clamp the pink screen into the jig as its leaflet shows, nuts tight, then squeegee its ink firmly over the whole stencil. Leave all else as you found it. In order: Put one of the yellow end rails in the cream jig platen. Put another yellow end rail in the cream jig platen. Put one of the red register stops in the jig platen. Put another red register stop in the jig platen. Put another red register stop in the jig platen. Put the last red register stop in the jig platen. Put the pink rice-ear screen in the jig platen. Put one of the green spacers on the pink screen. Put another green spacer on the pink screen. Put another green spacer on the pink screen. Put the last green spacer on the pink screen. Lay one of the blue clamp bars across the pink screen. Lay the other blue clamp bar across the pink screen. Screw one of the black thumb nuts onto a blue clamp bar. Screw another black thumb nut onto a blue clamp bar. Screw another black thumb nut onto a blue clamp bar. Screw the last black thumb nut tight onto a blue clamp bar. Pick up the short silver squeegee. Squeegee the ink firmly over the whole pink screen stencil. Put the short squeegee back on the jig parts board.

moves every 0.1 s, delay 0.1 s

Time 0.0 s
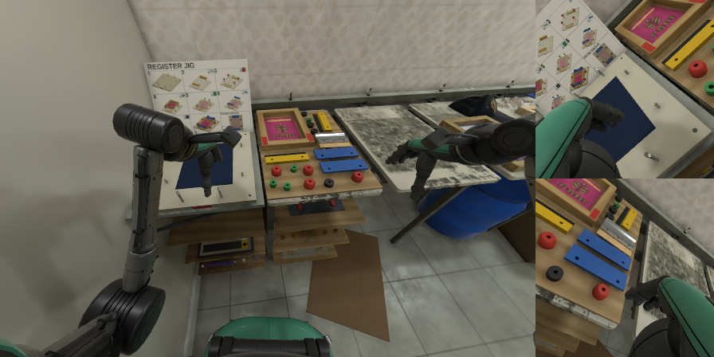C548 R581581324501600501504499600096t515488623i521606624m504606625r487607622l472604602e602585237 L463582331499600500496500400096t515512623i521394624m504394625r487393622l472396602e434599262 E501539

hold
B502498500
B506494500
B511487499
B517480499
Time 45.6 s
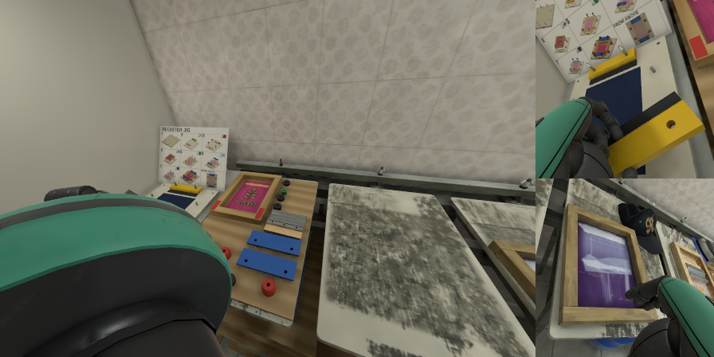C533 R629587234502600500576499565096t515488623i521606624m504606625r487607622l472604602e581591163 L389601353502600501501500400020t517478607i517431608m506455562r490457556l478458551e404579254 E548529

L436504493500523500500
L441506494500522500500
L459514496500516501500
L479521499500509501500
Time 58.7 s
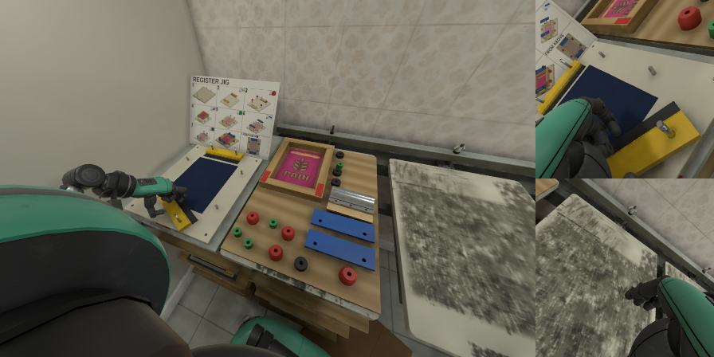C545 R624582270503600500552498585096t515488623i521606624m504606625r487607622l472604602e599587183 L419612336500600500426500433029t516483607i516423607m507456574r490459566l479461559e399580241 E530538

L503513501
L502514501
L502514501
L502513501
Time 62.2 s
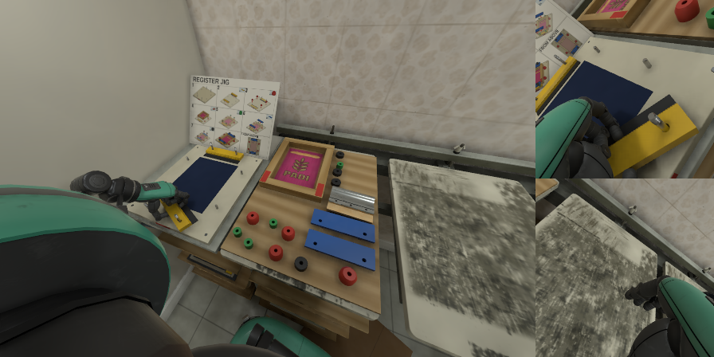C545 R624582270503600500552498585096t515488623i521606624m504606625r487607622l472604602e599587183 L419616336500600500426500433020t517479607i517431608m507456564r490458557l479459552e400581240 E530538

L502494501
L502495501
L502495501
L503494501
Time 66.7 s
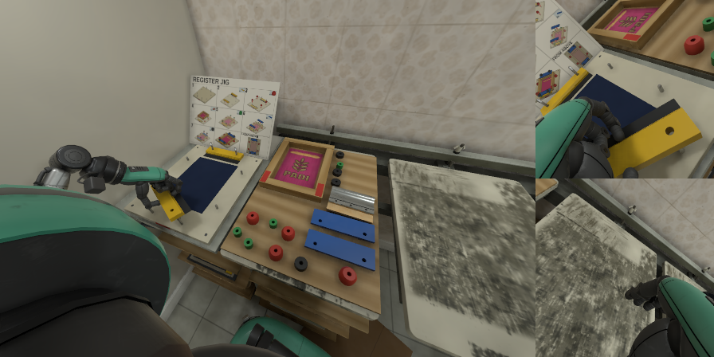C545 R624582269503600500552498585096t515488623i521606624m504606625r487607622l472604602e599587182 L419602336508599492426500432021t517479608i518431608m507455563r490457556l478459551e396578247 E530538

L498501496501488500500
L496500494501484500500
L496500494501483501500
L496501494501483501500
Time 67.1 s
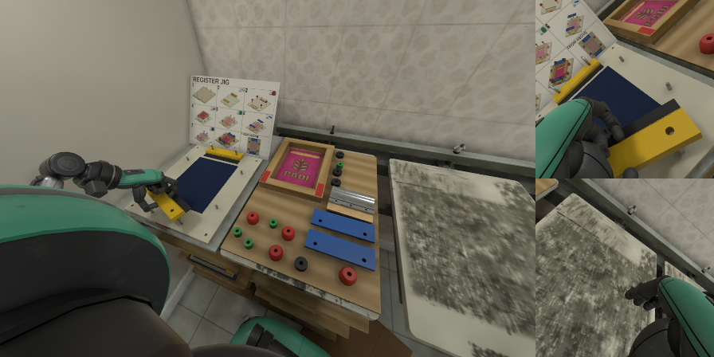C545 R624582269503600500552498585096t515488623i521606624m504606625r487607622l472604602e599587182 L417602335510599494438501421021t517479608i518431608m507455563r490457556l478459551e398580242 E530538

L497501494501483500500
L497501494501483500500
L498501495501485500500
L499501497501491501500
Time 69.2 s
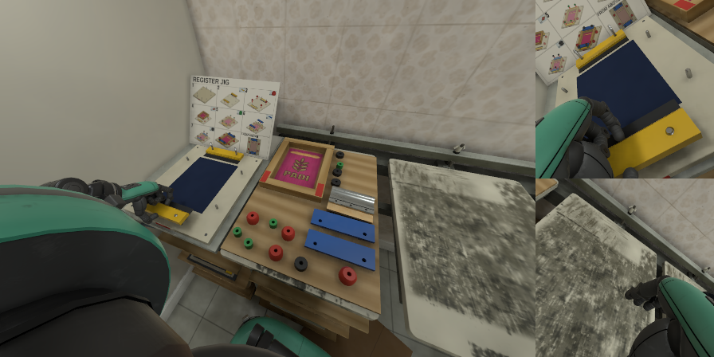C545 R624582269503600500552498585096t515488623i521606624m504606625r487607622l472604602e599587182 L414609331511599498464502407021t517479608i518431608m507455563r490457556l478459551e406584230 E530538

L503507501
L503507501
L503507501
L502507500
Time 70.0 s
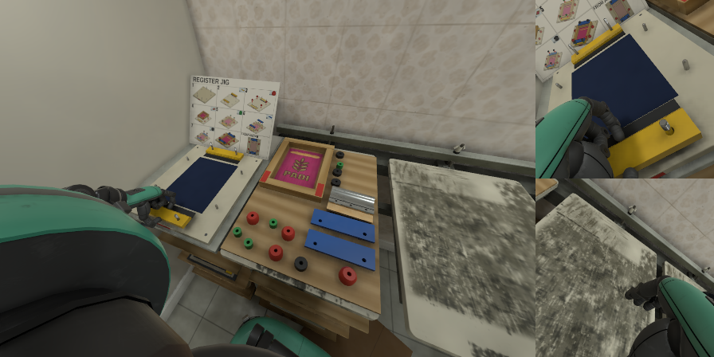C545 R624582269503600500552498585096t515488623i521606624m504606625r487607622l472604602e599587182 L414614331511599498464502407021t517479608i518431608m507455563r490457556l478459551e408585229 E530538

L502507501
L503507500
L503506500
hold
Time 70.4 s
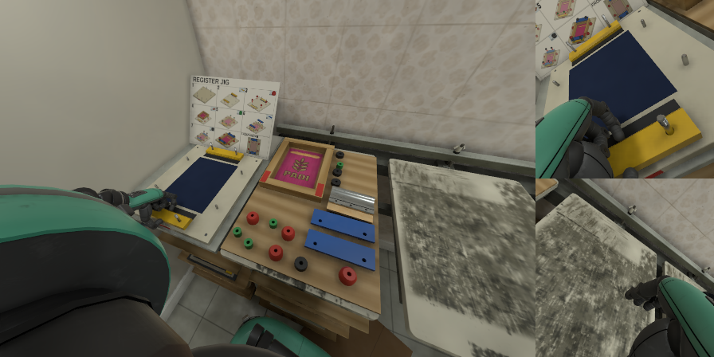C545 R624582269503600500552498585096t515488623i521606624m504606625r487607622l472604602e599587182 L414616331511599498464502407021t517479608i518431608m507455563r490457556l478459551e409585228 E530538

L502501501
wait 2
Lt500495499i501507497
Lt500501500i500501500
Li500499500
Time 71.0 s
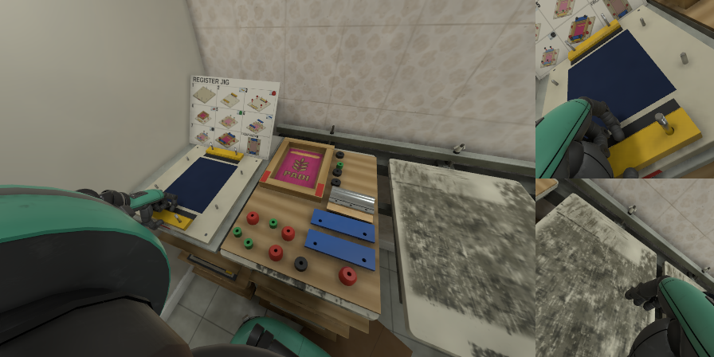C545 R624582269503600500552498585096t515488623i521606624m504606625r487607622l472604602e599587182 L414617331511599498464502407021t517479608i518431608m507455563r490457556l478459551e409585228 E530538

Lt500502500i500498500
Lt500502500i500497500
Lt500503500i500497500
Lt499502500i499496500m500501503r500501502l500501502
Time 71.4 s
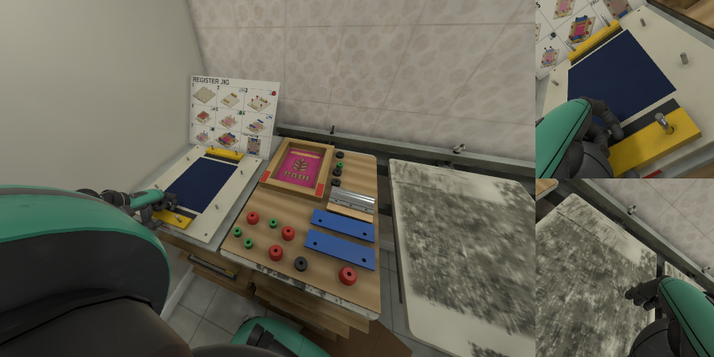C545 R624582269503600500552498585096t515488623i521606624m504606625r487607622l472604602e599587182 L414617331511599499464502407025t517481608i518429608m507455563r490457556l478459551e409585228 E530538

Lt499500499m500501507r500503504l500501503
Li498498500m500502507r500502506l501503504
Lm500500506r500500504l501501505
L502494501t500499499m500500505r500500503
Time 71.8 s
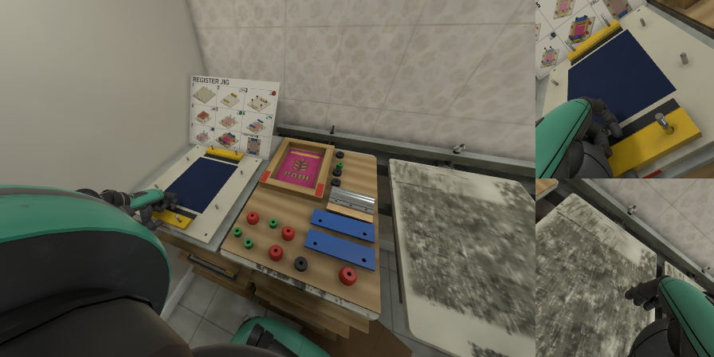C545 R624582269503600500552498585096t515488623i521606624m504606625r487607622l472604602e599587182 L414617331510599498464502407026t516482607i517425608m507457570r490460561l479461555e409585228 E530538

L502481501r500500502l500500503
L503467501r500500502
L504458502r500500502l500500502
L509457511r500500502
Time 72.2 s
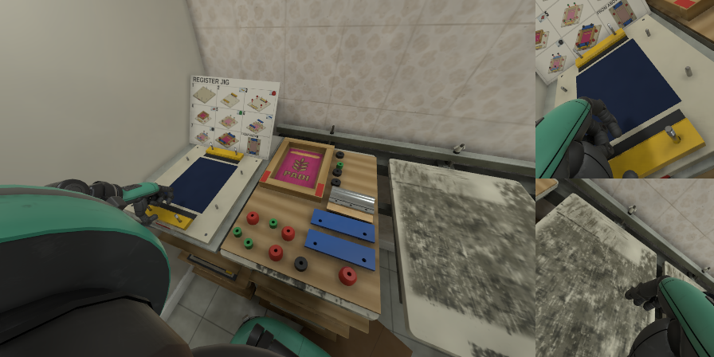C545 R624582269503600500552498585096t515488623i521606624m504606625r487607622l472604602e599587182 L415607331511599499464503407025t517481606i516425608m507457574r490459564l478461559e407584230 E530538

L517463526
L526475542e476489546
L534488554
L536497545
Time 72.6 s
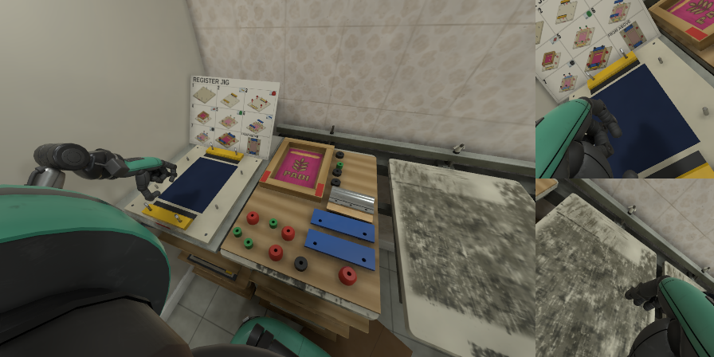C545 R624582269503600500552498585096t515488623i521606624m504606625r487607622l472604602e599587182 L422593343511599498463502407025t517481606i516425608m507457574r490459566l478461560e398580244 E530538

L534500521
L524500488
L508499459
L496500449
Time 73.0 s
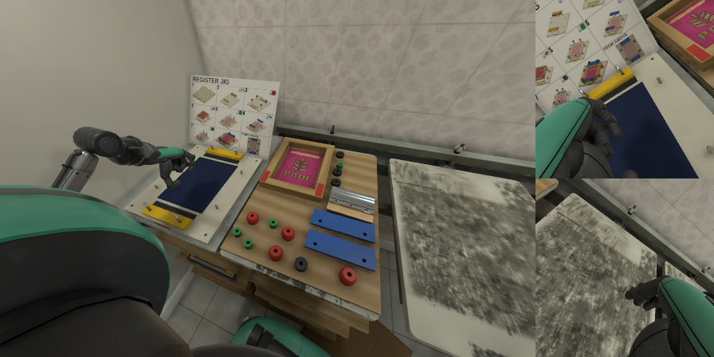C545 R624582269503600500552498585096t515488623i521606624m504606625r487607622l472604602e599587182 L432592346510599498463502407025t517481606i516425608m507457574r490459566l478461560e395577255 E530538

L494500455
L497501471
L499502487
hold
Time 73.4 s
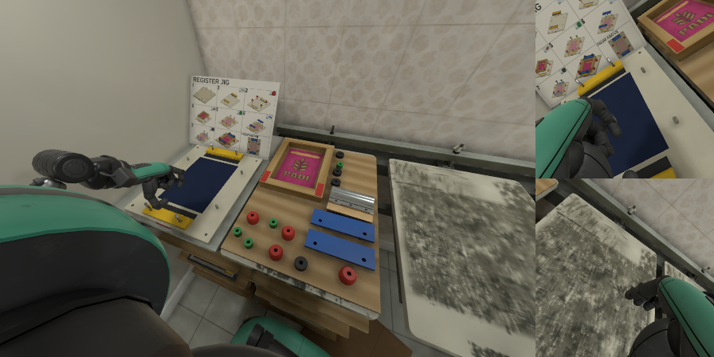C545 R624582269503600501552498585096t515488623i521606624m504606625r487607622l472604602e599587182 L429592331511599499464503407025t517481606i516425608m507457574r490459566l478461560e401581237 E530538

hold
hold
Lt500500501i500499502m500500501
Lt501504509i500492510m499499512
Lt502514516i501481516m498489532
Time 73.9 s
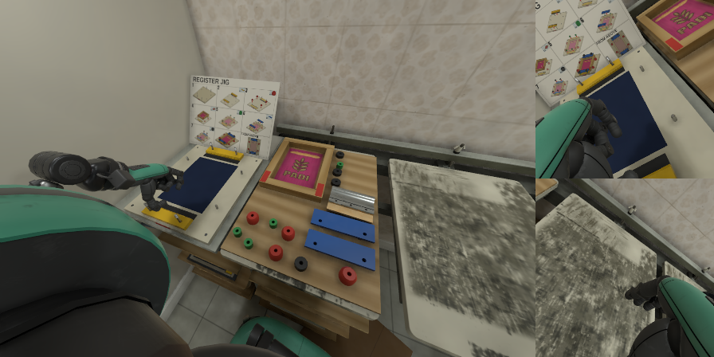C545 R624582269503600500552498585096t515488623i521606624m504606625r487607622l472604602e599587182 L429592330511599499464503407026t516481606i516425609m507457574r490459566l478461560e401581236 E530538

Lt498525515i505475513m499461546
Lt499525507i507480505m501441536
Lt499515501i506491500m502456517
Lt499506499i503497499m501475501
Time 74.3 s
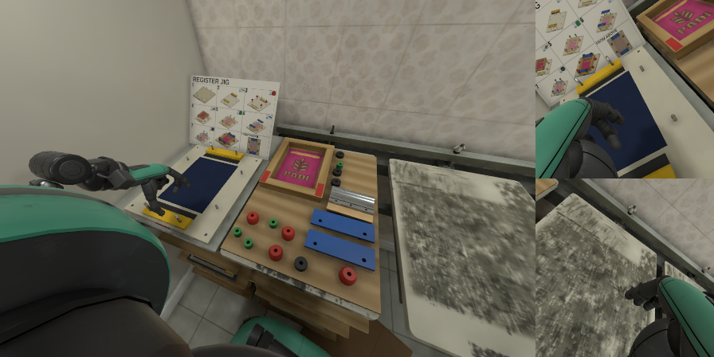C545 R624582269503600500552498585096t515488623i521606624m504606625r487607622l472604602e599587182 L429592330511599499464503407081t516505624i520398625m505421623r490459566l478461560e401581236 E530538

Lt499503500m500490500
hold
hold
Lm500499500
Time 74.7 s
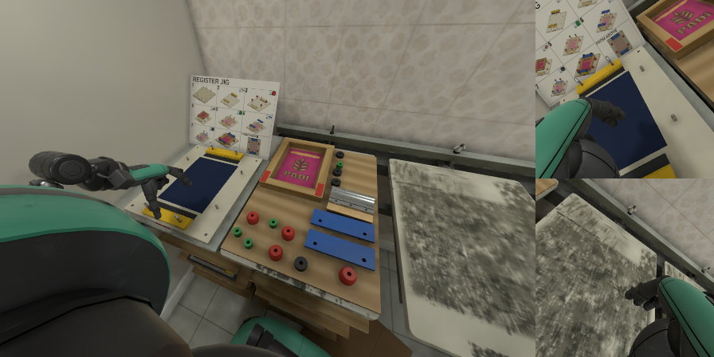C545 R624582269503600500552498585096t515488623i521606624m504606625r487607622l472604602e599587182 L429592330511599499464503407096t515512623i523395624m506394626r490459566l478461560e401581236 E530538

L505501501500503500500t500495501i500510501m500505499
L509501501500509500500t500489501i500516501m500511499
L515501501500516501500t500485501i500515501m500512500
L520501501500523501500t500487500i500513500m500513500
L524501502500527501500t499488500i500513500m500513500
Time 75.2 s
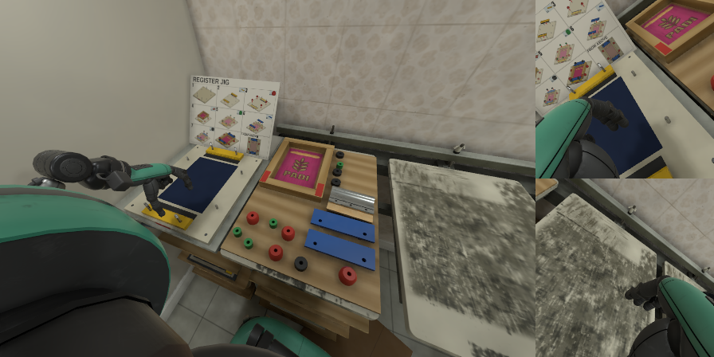C545 R624582269503600500552498585096t515488623i521606624m504606625r487607622l472604602e599587182 L432592330510599498453503412080t516501624i523409625m506404625r490459566l478461560e400580238 E530538

L526502502500528501500t499487500i500511500m500512500
L528502501500528501500t500489500i500505500m500511500
L531502500501529502500t500496500i500502500m500505500
L535501501501529502500t500497500m500504500e492493522
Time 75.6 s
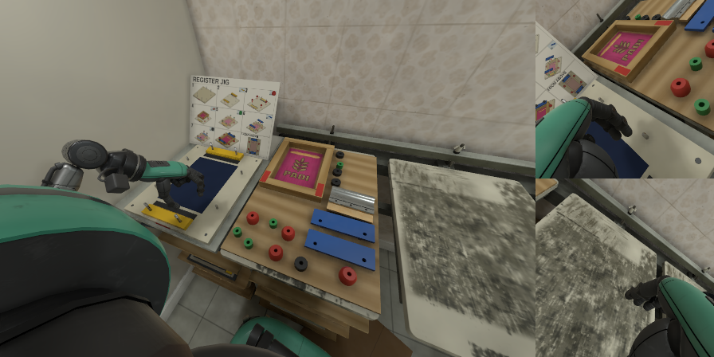C545 R624582269503600500552498585096t515488623i521606624m504606625r487607622l472604602e599587182 L441593330507600495423502436050t515486624i523423625m506419625r490459566l478461560e396578247 E530538

L539501501501528501500t500499500i500502500m500501500e493491524
L543501501502528501500t501491499i500506499m500504499r500500498l501500498
L546502501502528501500t500498500i500501500m500501500r500501500l501500500
R502503501 L547502501502527501500t500501500i500498500
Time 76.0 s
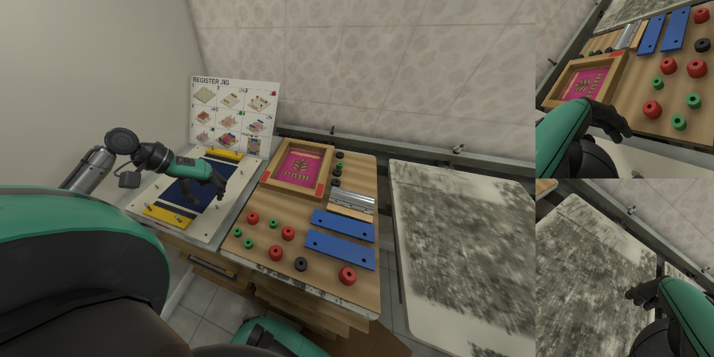C545 R624582269503600500552498585096t515488623i521606624m504606625r487607622l472604602e599587182 L455593329503600496404501471043t515482624i523425625m506423625r490459565l479461559e393573262 E530538

L548501501502525500500l500500501
L547503501502523499500t500502500r500500501
L545508501502521499500e502482527
L537514502502516498500e501487516
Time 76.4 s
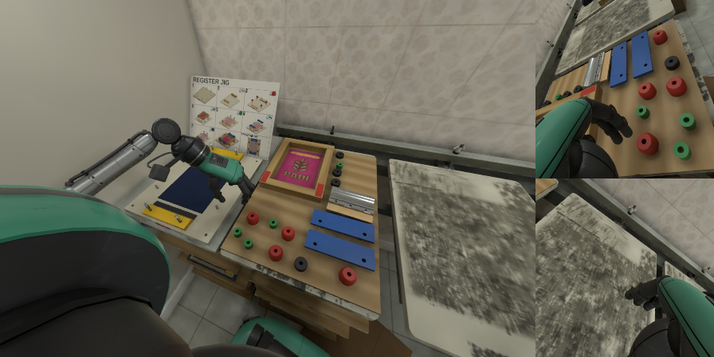C545 R624582269503600500552498585096t515488623i521606624m504606625r487607622l472604602e599587182 L473594328500600498400500507044t515483624i523423625m506424625r490460566l479461560e393563282 E530538

L525520502502509498500e501502500
L516522502501504498500e500520486
L511522502e499527480
L509517502e499527479
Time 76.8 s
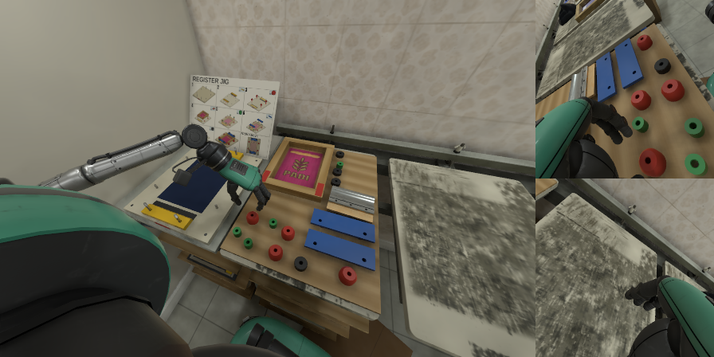C545 R624582269503600500552498585096t515488623i521606624m504606625r487607622l472604602e599587182 L481600328500600500402500522044t515483624i523423625m506424625r490460566l479461560e394553292 E530538

L508510501
hold
hold
hold
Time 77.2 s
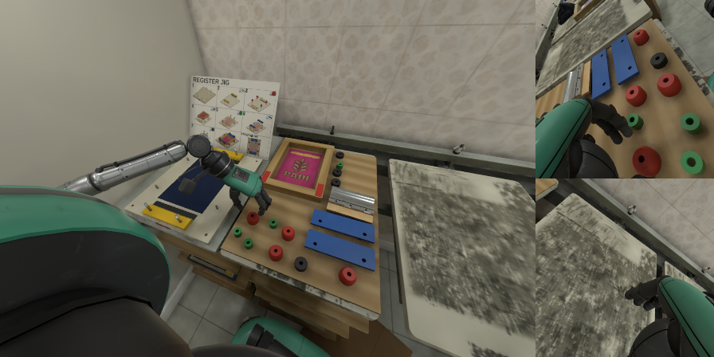C545 R624582269503600500552498585096t515488623i521606624m504606625r487607622l472604602e599587182 L481605328501600501402500522044t515483624i523423625m506424625r490460566l479461560e394556291 E530538

L508508502499501500500
L508515501
L508518502e499523481
L508516502500501500500e499523481
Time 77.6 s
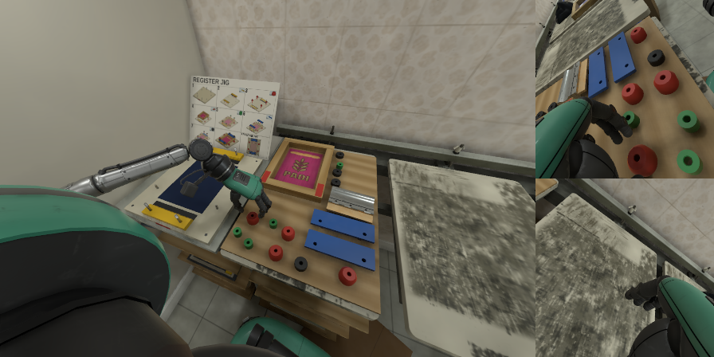C545 R624582269503600500552498585096t515488623i521606624m504606625r487607622l472604602e599587182 L481609328500600500402500522044t515483624i523423625m506424625r490460566l479461560e395556291 E530538

L508515502e499522481
L508514502
L508510502
hold
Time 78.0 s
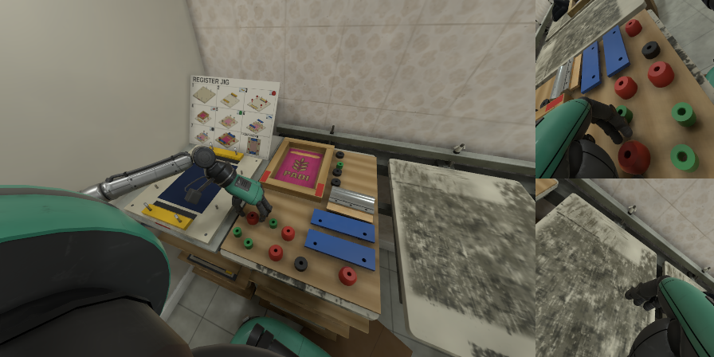C545 R624582269503600500552498585096t515488623i521606624m504606625r487607622l472604602e599587182 L481614328500600500403500523044t515483624i523423625m506424625r490460566l479461560e395560290 E530538

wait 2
Lt500495500i500504500m500504500
hold
Lt500495500i500504500m500504500
Lt500496500i500504500m500504500
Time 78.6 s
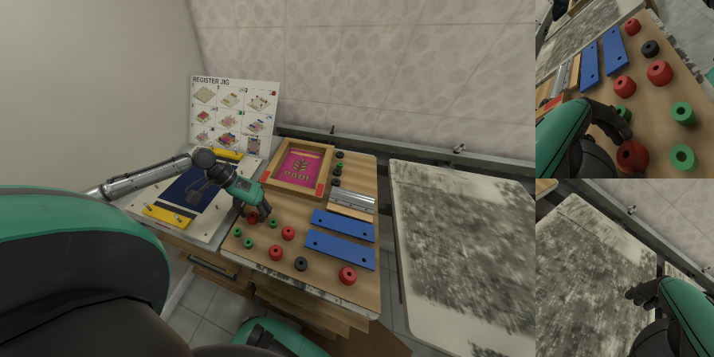C545 R624582269503600500552498585096t515488623i521606624m504606625r487607622l472604602e599587182 L481614328500600500403500523038t515480624i523426625m506427625r490460566l479461560e396560290 E530538

Lt500496500i500504500m500504500
Lt500501500i500504500m501500500
Lt500497500i501500500m500501500
Lt501490498i500502499m500504499r500499498l500500498
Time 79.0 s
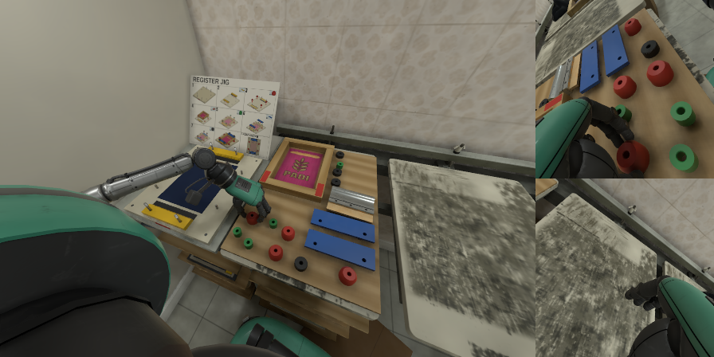C545 R624582269503600500552498585096t515488623i521606624m504606625r487607622l472604602e599587182 L481614328500600500403500523034t515478625i523430625m506429625r490460566l479461560e396560290 E530538

Lt501483496i499505499m500507498r500500497l501500497
Lt501485497i499506499r500500497
L507495502t501486497i499508499m500508498r500500497l501499497
L507483502m500509497r500500497e494503486
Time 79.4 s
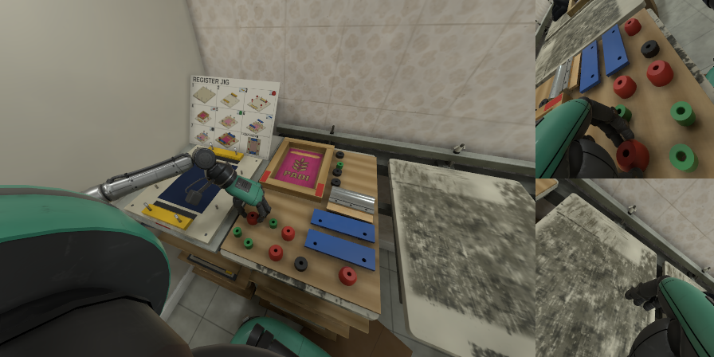C545 R624582269503600500552498585096t515488623i521606624m504606625r487607622l472604602e599587182 L481614328500600500403500523031t515475624i524429625m506429625r490460564l479461557e396560290 E530538

L508471502t501485496i499508498r500500497l500500498e493498488
L508462503r500500497l500500498e493498488
L500461505l500500498e494509482
L485466509t501484496r500499497l500499498e494523472
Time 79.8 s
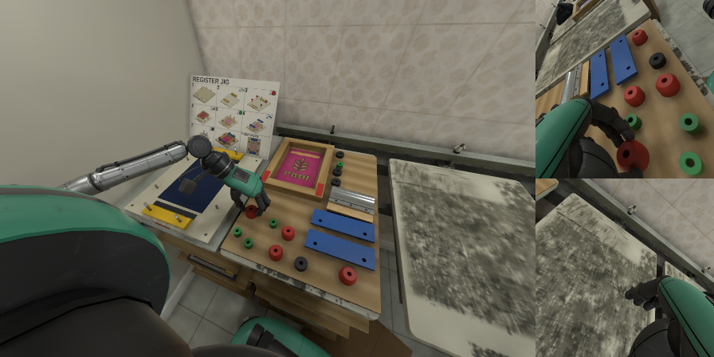C545 R624582269503600500552498585096t515488623i521606624m504606625r487607622l472604602e599587182 L481603328500600500403500522031t515476624i524430625m507430625r490460560l479460554e394554291 E530538

L468478513500500500500t501483496l500499498
L453490518
L447501519r499499499l500499499
L448507519
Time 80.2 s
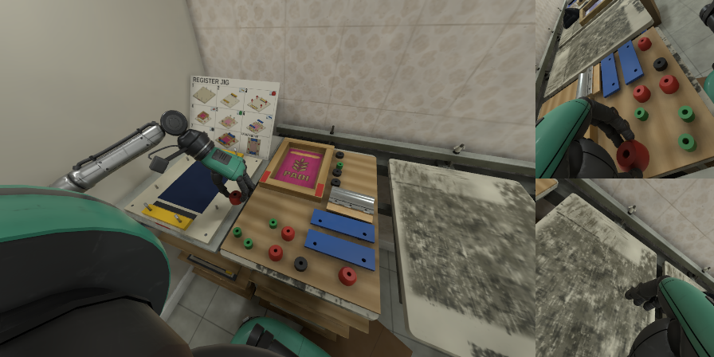C545 R624582269503600500552498585096t515488623i521606624m504606625r487607622l472604602e599587182 L469593332501600501403501522031t515475624i524430625m507430625r490459557l478459552e393560285 E530538

L461515515
L480525508r500499499
L496531503e500511482
L502531502
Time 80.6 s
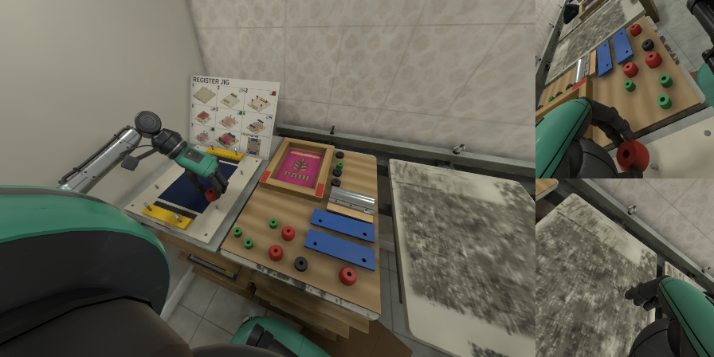C545 R624582269503600500552498585096t515488623i521606624m504606625r487607622l472604602e599587182 L452598338501600500403501522031t515475624i524430625m507430625r490458557l478458551e393566278 E530538

L503523502
L502512502
hold
L503501501
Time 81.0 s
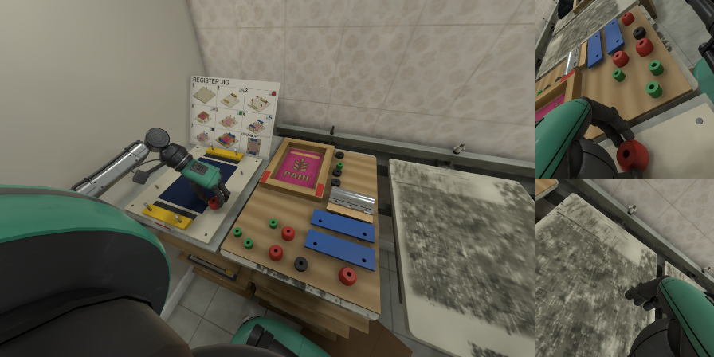C545 R624582269503600500552498585096t515488623i521606624m504606625r487607622l472604602e599587182 L452607338501600500403501522031t515475624i524430625m507430625r490458556l478458551e393567276 E530538

hold
hold
L504501502
L505501501t502483496r500499499
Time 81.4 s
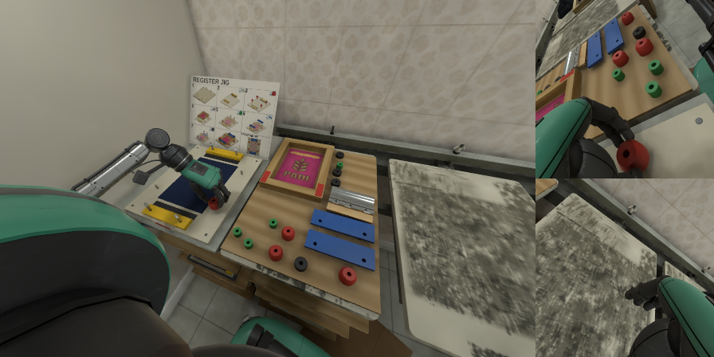C545 R624582269503600500552498585096t515488623i521606624m504606625r487607622l472604602e599587182 L452607338501600500403500522031t515475624i524430625m507430625r490458556l478458551e393568276 E530538

hold
L503502501
L503504502
L503506502
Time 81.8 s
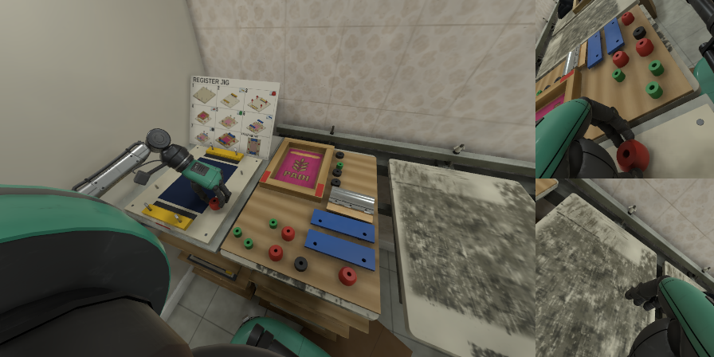C545 R624582269503600500552498585096t515488623i521606624m504606625r487607622l472604602e599587182 L452608338501600500403500522030t515475624i524430625m507430625r490457556l478458551e393568276 E530538

L503507502
L503508501
L503508501
L503507501
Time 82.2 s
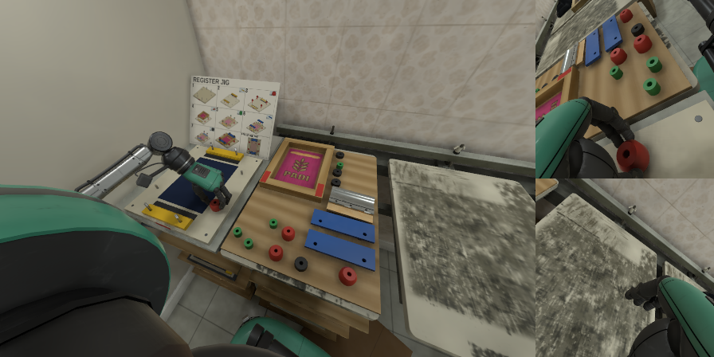C545 R624582269503600500552498585096t515488623i521606624m504606625r487607622l472604602e599587182 L452610338500600500403500522031t515476624i524430625m507430625r490457556l478458551e393568276 E530538

L503507501
L503506501
L503504501
hold
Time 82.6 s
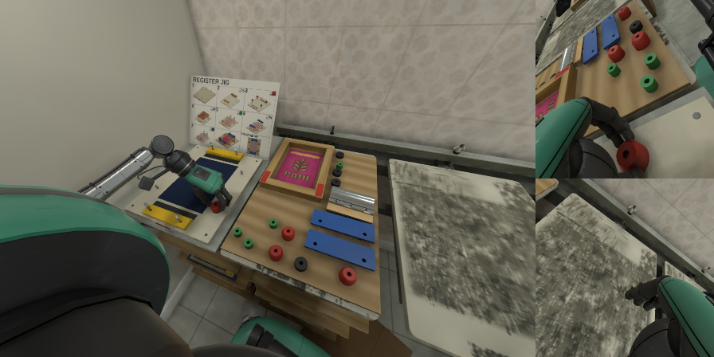C545 R624582269503600500552498585096t515488623i521606624m504606625r487607622l472604602e599587182 L452612338500600500403500522031t515476624i524431625m507430625r490457556l478458551e393569276 E530538

hold
Lt501491498i499504499m500504499
Lt500499500i500500501m500501500
Lt500501500i500499500m500499500
Lt500501500i500498500m500498500
Lt500501500i500498500m500497500
Lt500502500i500497500m500497500
Lt500506500i500496500m500496500r500502504l500501502
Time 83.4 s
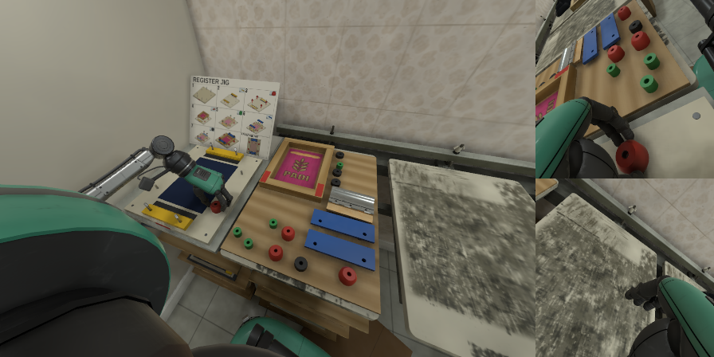C545 R624582269503600500552498585096t515488623i521606624m504606625r487607622l472604602e599587182 L452612338500600500403500522036t515479625i524428625m507427625r490457556l478458551e393569275 E530538

Lt500505500l501503503
L503501502t500503500r500502507l501502505
Li500499500l500501503
L503496502r500500504l500500502
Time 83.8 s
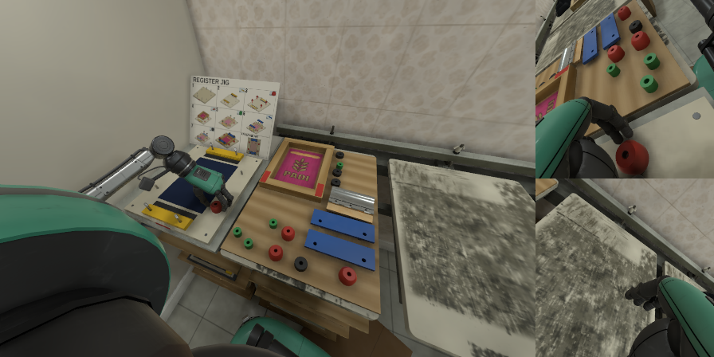C545 R624582269503600500552498585096t515488623i521606624m504606625r487607622l472604602e599587182 L452612338500600500403500522044t515483625i524425625m507424625r490460562l479461556e393569275 E530538

L503486501r500500502l500500502
L503475501t500499500r500500502
L503467501r500500502l501500502
L502466502
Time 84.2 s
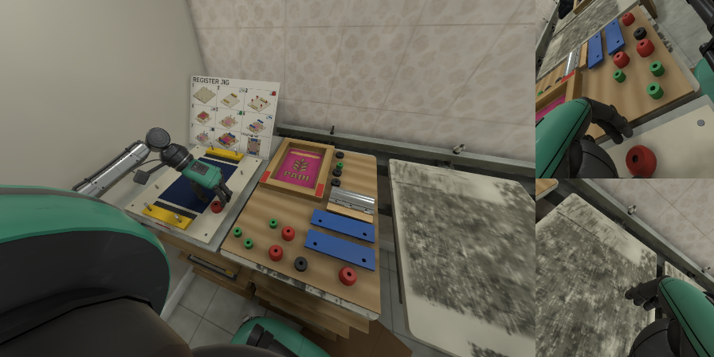C545 R624582269503600500552498585096t515488623i521606624m504606625r487607622l472604602e599587182 L452605338501600500403501522044t515483625i524424625m507424625r490460565l478461558e393568276 E530538

L503469502l500500501
L503479502l500500501
L503491502500500501500
hold
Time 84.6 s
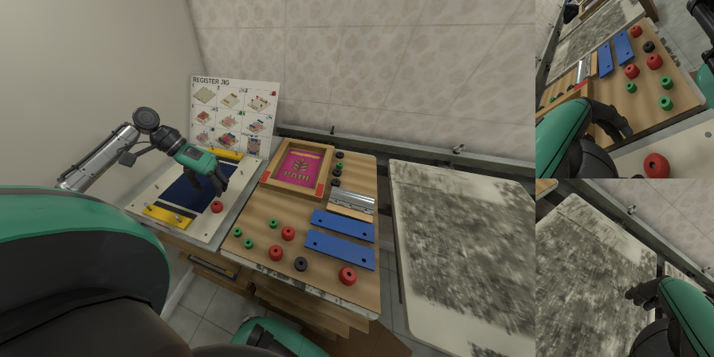C545 R624582269503600500552498585096t515488623i521606624m504606625r487607622l472604602e599587182 L452594338501600500403501522044t515483625i524424625m507424625r490460566l479461559e393565279 E530538

hold
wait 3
L503500503
Le498504490
hold
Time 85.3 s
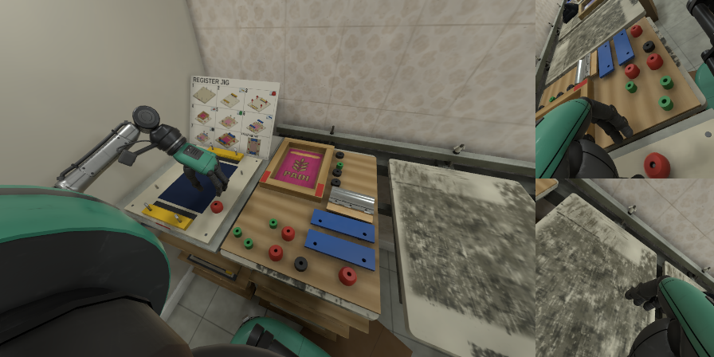C545 R624582269503600500552498585096t515488623i521606624m504606625r487607622l472604602e599587182 L452594338500600500403500522044t515483625i524424625m507424625r490460566l479461560e393565279 E530538

hold
hold
Le503514489
Le509525490
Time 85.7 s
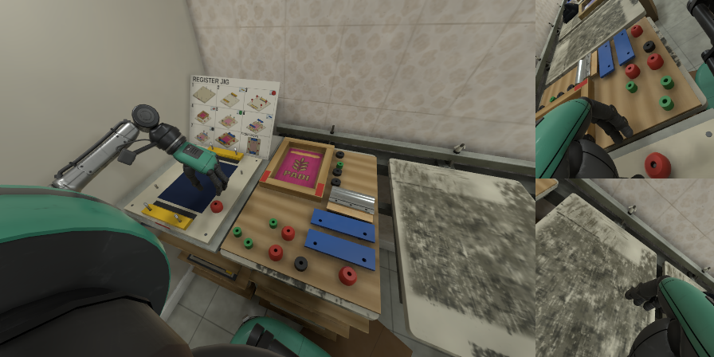C545 R624582269503600500552498585096t515488623i521606624m504606625r487607622l472604602e599587182 L452593338500600500403500522044t515483625i524424625m507424625r490460566l479461560e392564279 E530538

Le515533491
Le519536492
L503501502e521535493
Le523534494
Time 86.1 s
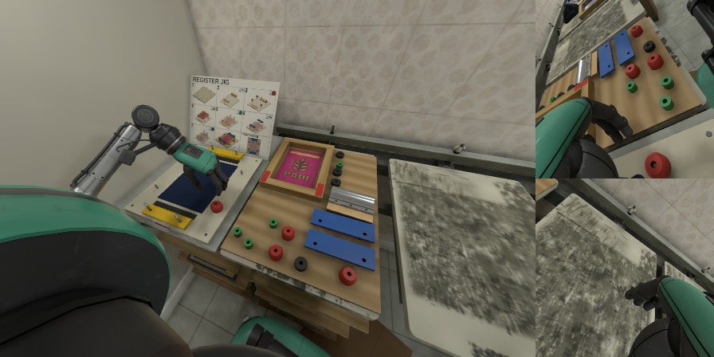C545 R624582269503600500552498585096t515488623i521606624m504606625r487607622l472604602e599587182 L452593338500600500403500522044t515483625i524424625m507424625r490460566l479461560e397573280 E530538

Le519527494
hold
hold
hold
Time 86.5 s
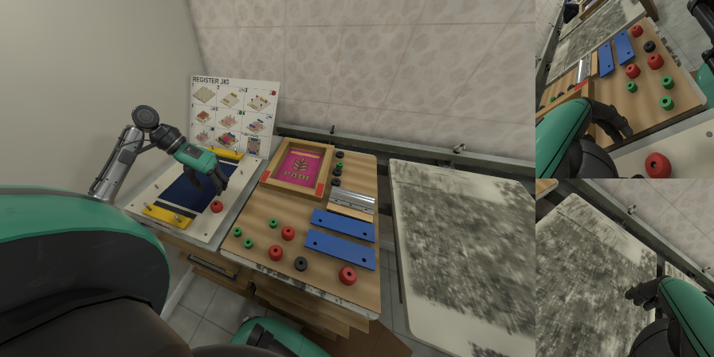C545 R624582269503600500552498585096t515488623i521606624m504606625r487607622l472604602e599587182 L453594338500600500403500522044t515483625i524424625m507424625r490460566l479461560e404582280 E530538

L511500495500505500500e494498491
L521500487500510500500e489491492
L533500478500517500500e482480494
L542499472500521500500e480473500
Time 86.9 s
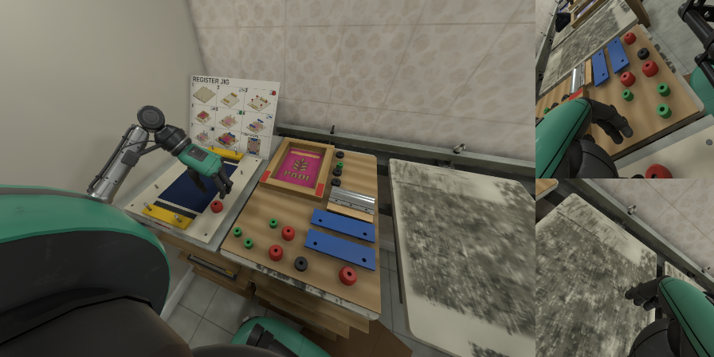C545 R624582269503600500552498585096t515488623i521606624m504606625r487607622l472604602e599587182 L457593334500600500405500531044t515483625i524424625m507424625r490460566l479461560e403579281 E530538

L549499468500524499500e488477508
L555499467500526499500e500487516
L557499466500527498500e511501519
L556500466499527498500e520513520
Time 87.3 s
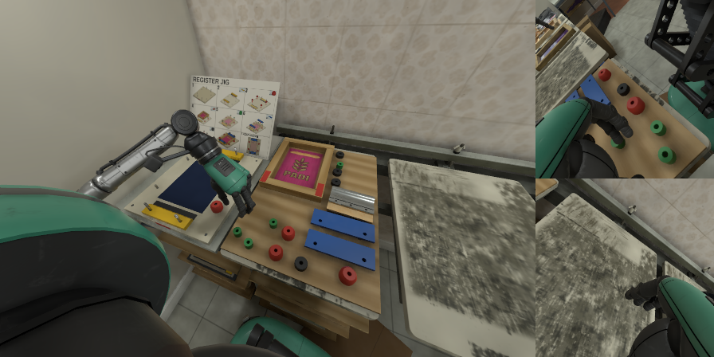C545 R624582269503600500552498585096t515488623i521606624m504606625r487607622l472604602e599587182 L475594320499600501420499561044t515483625i524424625m507424625r490460566l479461560e398567289 E530538

L554501465499526498500e526519519
L553503466499525499500e527516519
L542515471498520499500e516511508
L529525483498512499500e501507495
